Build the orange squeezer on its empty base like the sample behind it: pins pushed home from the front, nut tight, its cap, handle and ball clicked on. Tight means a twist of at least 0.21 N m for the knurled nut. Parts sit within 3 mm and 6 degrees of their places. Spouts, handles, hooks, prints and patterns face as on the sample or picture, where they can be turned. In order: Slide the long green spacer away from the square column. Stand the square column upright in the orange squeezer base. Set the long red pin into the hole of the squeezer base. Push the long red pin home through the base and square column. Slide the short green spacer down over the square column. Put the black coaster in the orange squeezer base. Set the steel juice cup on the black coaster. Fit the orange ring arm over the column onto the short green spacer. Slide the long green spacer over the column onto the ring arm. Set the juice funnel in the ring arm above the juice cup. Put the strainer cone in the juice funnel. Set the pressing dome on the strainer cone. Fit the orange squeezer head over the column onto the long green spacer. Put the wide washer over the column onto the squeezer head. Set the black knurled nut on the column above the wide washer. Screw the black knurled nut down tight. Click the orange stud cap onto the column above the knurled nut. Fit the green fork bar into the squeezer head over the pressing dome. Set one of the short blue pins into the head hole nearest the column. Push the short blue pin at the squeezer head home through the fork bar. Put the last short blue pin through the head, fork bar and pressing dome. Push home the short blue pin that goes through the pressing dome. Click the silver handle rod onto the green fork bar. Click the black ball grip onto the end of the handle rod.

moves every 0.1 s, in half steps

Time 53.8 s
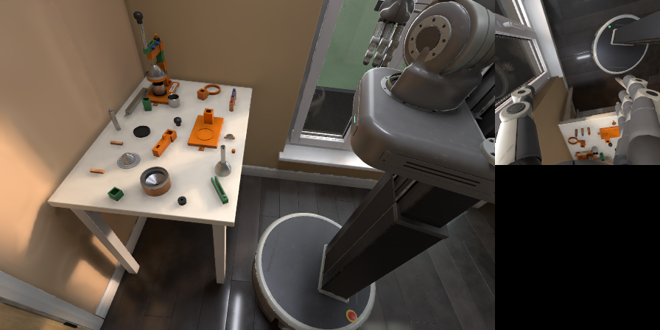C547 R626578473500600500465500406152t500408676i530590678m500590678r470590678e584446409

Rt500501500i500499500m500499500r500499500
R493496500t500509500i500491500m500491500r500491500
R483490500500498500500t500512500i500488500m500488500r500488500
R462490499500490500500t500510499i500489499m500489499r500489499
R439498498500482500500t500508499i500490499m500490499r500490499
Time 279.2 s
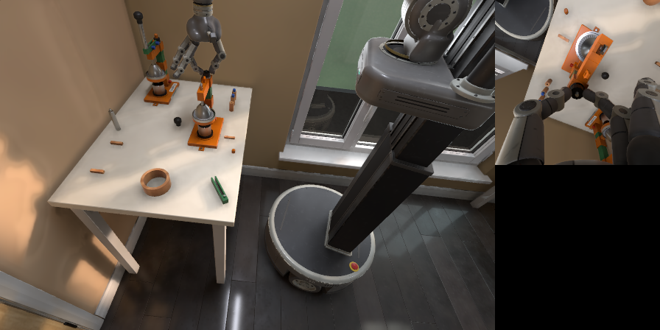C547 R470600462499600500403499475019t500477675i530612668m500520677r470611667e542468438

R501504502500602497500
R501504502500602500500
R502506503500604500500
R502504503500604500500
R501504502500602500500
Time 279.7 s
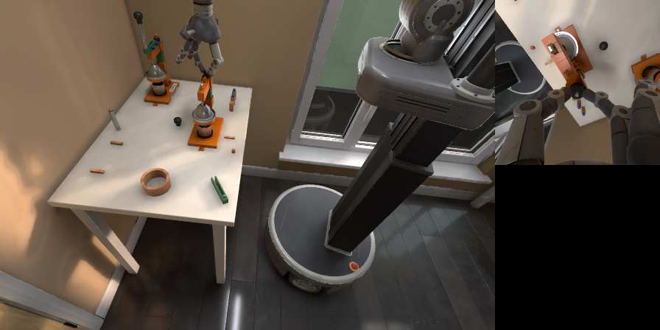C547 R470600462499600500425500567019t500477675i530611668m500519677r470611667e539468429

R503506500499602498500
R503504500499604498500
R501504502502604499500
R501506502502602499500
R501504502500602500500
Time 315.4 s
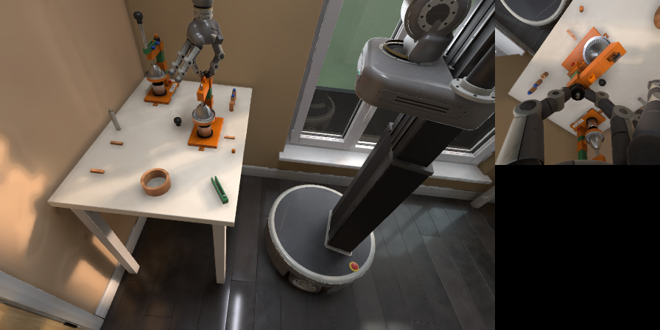C547 R470602462500600500418500443020t500478675i530621660m500521678r470620661e542469440

Rt500522490i500492506m500465482r500492506
R501498502500512500500t500522491i500492506m500465483r500492506
R501498502500534500500i500492506r500494504
R501498502500548500500i500492505r500498501
R500498500500548500500i500492505
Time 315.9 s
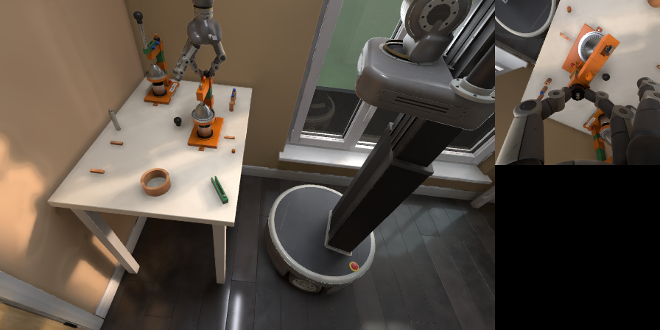C547 R470602462500600500406500466019t500478675i530608669m500520677r470605672e541469438

R500498500500538500500t500521491i500492505m500466483r500503498
R500498500500524500500i500492505
R502498499500512500500i500492504m500466484r500504497
hold
hold
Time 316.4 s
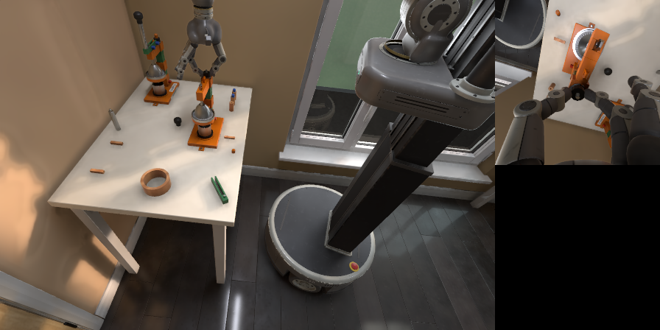C547 R470602462500600500402500481019t500478675i530598675m500521678r470603673e541469436

R500498500500516500500i500497501
R500498500500530500500
R500498500500534500500
R500498500500530500500
R502498499500520500500
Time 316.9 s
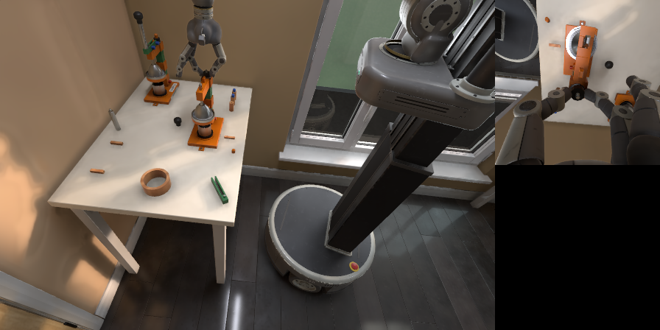C547 R470602462499600500400500503019t500478675i530595676m500521678r470602674e540469434

R502498499502512499500
hold
hold
hold
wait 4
R502496499500516500500
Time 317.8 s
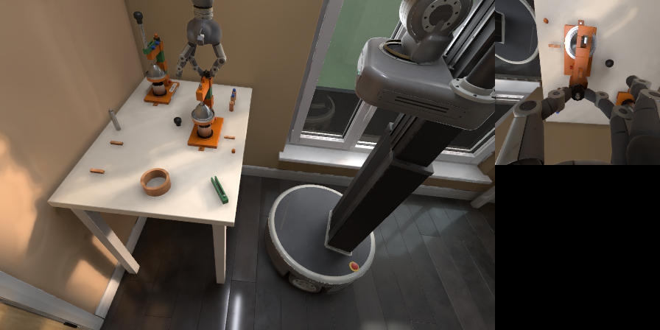C547 R470602462500600500400500507019t500478675i530595676m500521678r470602674e540469433

R502496499500530500500
R500498500500532500500
R500498500500528500500t500520492m500467484
R500498500500520500500
R502498499500512500500
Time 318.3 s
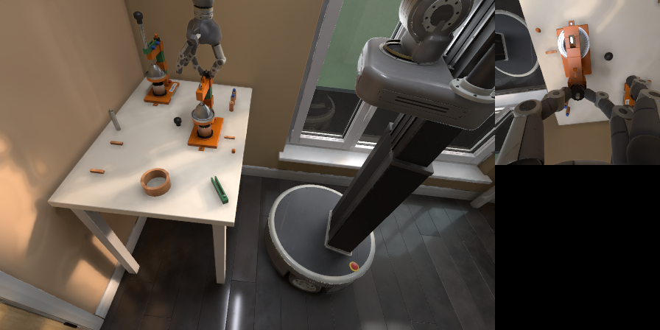C547 R470602462500600500404500529020t500478675i530595676m500521678r470602674e539469431

hold
hold
R502498499500518500500
R500498500500532500500
R500498500499534498500
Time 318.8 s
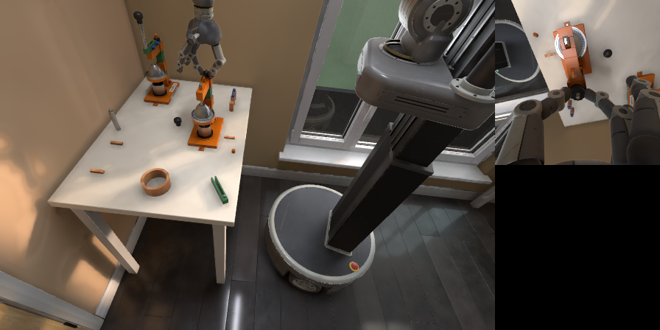C547 R470602462499600500408499540020t500478675i530595676m500521678r470602674e539469430

R502498499499530498500
R501498502502520499500
R504498505502512499500
Rt500520492m500468485
hold
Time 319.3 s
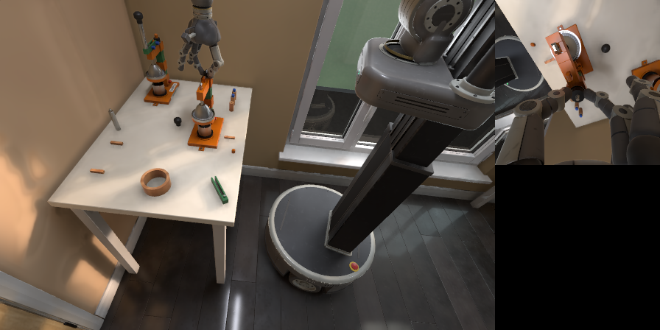C547 R470602462500600500415500553019t500478675i530595676m500521678r470602674e538470429

Rt500518493m500469486
Rm500470486
Rt500514495m500477491r500505497
Rt500505499m500492498r500502499
Rt500499500m500501500r500501500
Rt500498500m500502500
Rt500497499m500502499r500499500
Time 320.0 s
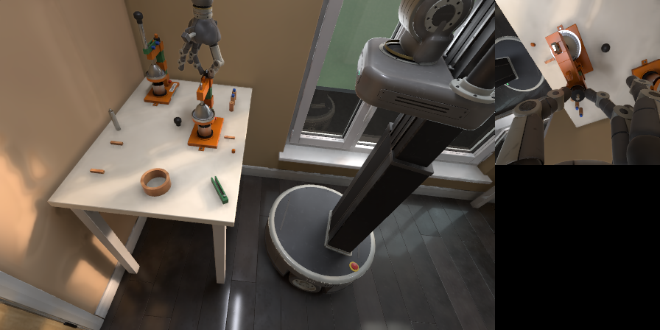C547 R470602462500600500416500554024t500476676i530595676m500523679r470602674e538469429

R502500503t500497499m500502499r500498501
Rt500497500i500505497m500503500r500504498
Rm500502500
R500498500i500513493r500511493
R502484499i500518490r500509493
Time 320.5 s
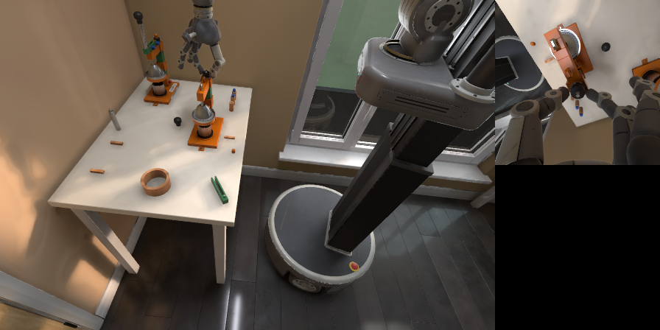C547 R470602462500600500416500554030t500473675i530601672m500526678r470607671e538469429

R500472500t500499500i500515491r500514489
R500478500i500513491r500510492
Ri500510492m500501500
Rt500499500i500508494
Rr500505496
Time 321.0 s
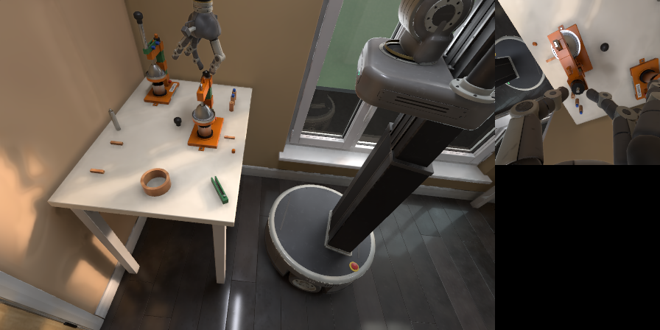C547 R470598462500600500416500554032t500472675i530622659m500527678r470617664e540467428

Ri500502498r500505496
Rr500505496
R500502500r500505495
hold
Rr500504496
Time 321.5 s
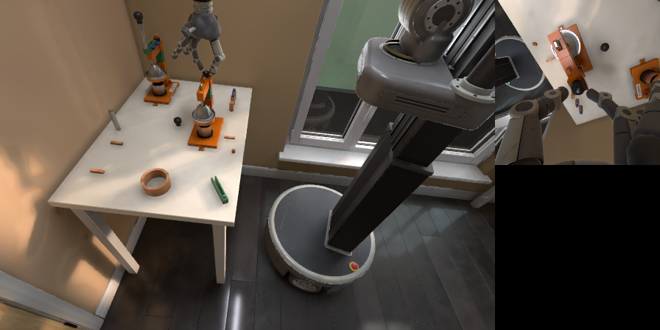C547 R470598462500600500416500554033t500471675i530624657m500527678r470621660e540468428

Rr500503497
Rr500503497
hold
R500502500m500499500r500505496
R500506500t500508498i500497503m500487496r500504497
R500506500500478500500t500502500i500501500m500497500r500505495
R500498500500440500500t500507498i500499501m500490497r500502498
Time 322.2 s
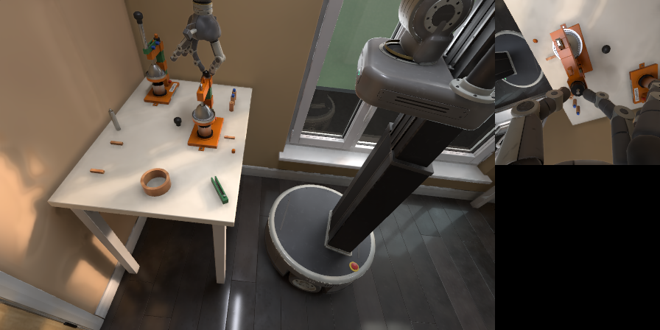C547 R470599462500600500409500542023t500475675i530625657m500521677r470623659e539468429

R501492502500414500500t500518494i500496504m500476490r500497503
R501494502500408500500t500502500i500500499m500497500r500501499
R500500500498408501500t500506499i500499500m500492499r500496503
R500502500500408500500t500491504i500504496m500517507r500503497
R500500500500406500500m500518506
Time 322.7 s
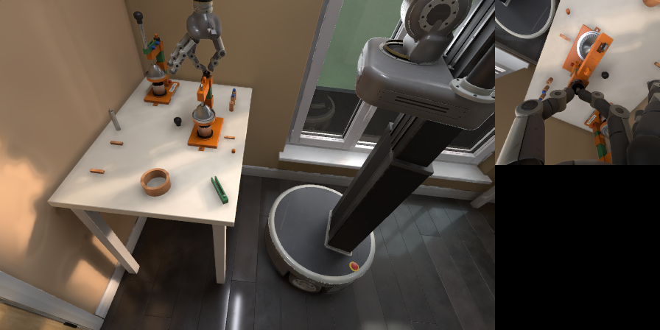C547 R470598462500600500407500464006t500482673i530622659m500511675r470621660e543467438

R500500500500406500500m500519505
R500500500500430500500m500505501
R501500502500468500500m500498499
R500500500m500495499
hold
hold
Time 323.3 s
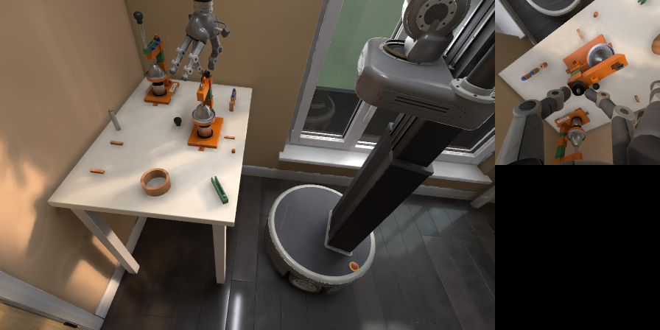C547 R470598462500600500436500423025t500476676i530624657m500523679r470625657e545467443

R500506500t500502500m500497499
R500514500t500505498i500497503m500492497r500497503
R500514500t500502499i500500501m500496499r500500501
R500508500500506500500t500504499i500497503m500493498r500496503
R501506502500542500500i500495504r500496504
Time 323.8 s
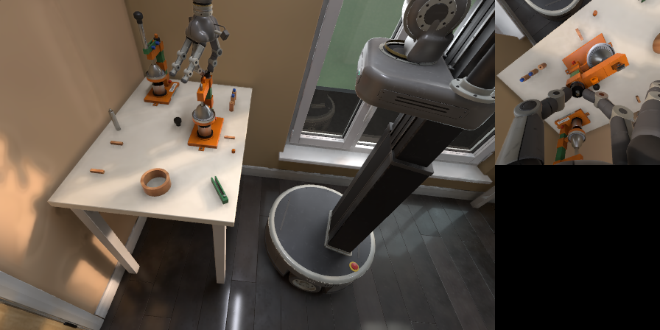C547 R470600462500600500434500425018t500478675i530623658m500519677r470623659e544468443

R502506503500580500500m500495499r500496503
R501504502500598500500i500499501r500499501
R501504502499600498500i500502499r500498501e485502459
R501506502499600498500r500497503
R501506502502602499500
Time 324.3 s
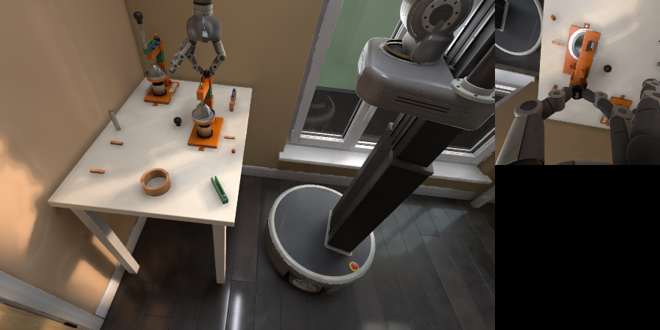C547 R470600462500600499400500500016t500479675i530617664m500518677r470617664e541468434

R502506503502602499500i500499500r500496502
R503504500500600500500i500498501r500499501
R502506499500600500500i500497502r500498501
R502506503499602498500i500495504r500497502
R505506504499602498500i500495504r500499501
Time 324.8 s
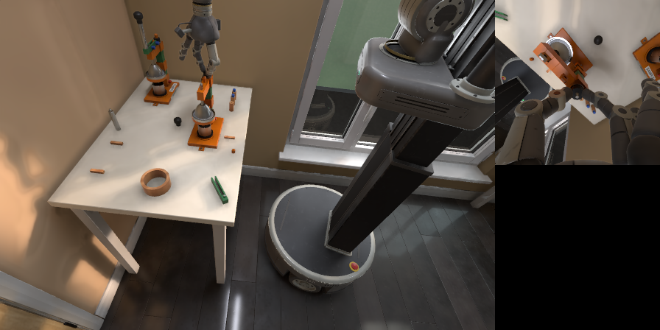C547 R469600462500600500443500582016t500479675i530614666m500518677r470613667e537470424

R504506502500600500500r500497502
R502506499500600500500t500503499i500499501r500498501
R504506499499600498500r500501499
R504506499499600498500i500501499m500497500r500499500
R502506499500602500500i500502498r500497502
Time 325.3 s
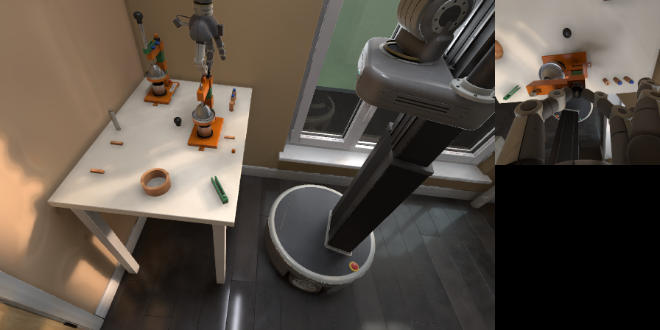C547 R470600462499600500533501594015t500479675i530611668m500517676r470612667e534473414

R502506499502602499500i500501499
R502508499500600497500i500498501r500497502
R502508496499600498500i500496503r500497501
R502506499500594500500i500495503r500497501
R502506499500558500500i500496503r500497502
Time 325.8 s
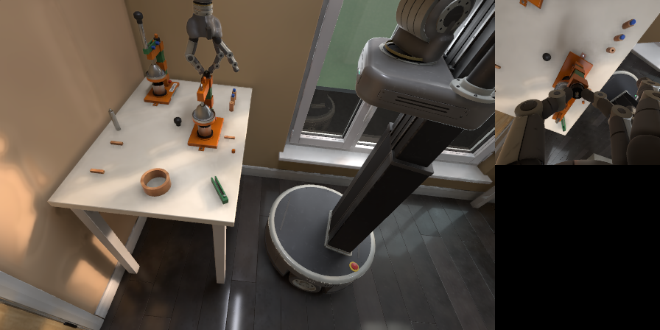C547 R470600463500600500596500529014t500479675i530609669m500517677r470606670e530479404

R500506497500520500500i500497502r500497502
Ri500497502m500498500r500497502
Rt500501500i500499500m500499500
Rr500499500
R499502496t500501500i500501499r500501500
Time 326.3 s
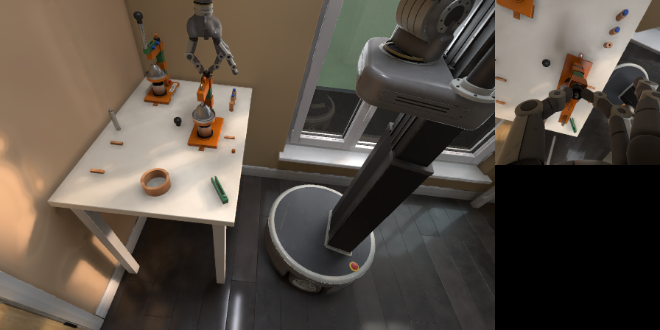C547 R470600463500600501598500521014t500479675i530605671m500517676r470602672e530480403

R499496496499494498500t500499500m500501500
R499492496499456498500t500498500i500501500m500502500
R500490497498416501500
R501492502498398501500i500503498m500502500r500503498
R501496502500394500500t500498501i500510493m500503501r500512492
